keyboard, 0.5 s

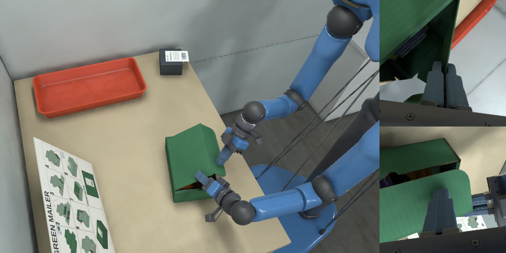R 203 1054 634, -43 79 -44, 36 -29 -88, 0. L 127 1071 579, -55 37 75, -59 -81 -4, 7. Base. Camera 1996, 7 80 60, 100 -8 0

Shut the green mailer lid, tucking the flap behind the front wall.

R> a8 f36 s2 L> d9 f15 w1 k2 j9 x7
